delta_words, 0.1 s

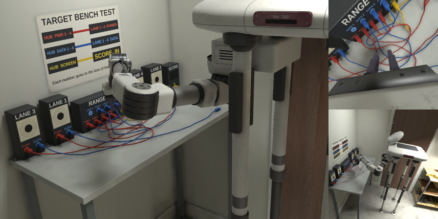R -223 476 1347, -18 89 41, 92 1 39, 25. Base. Camera 1450, -2 35 94, 100 7 0

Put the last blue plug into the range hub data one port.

R right 54 down 1 away 27 cw 7 B500500500
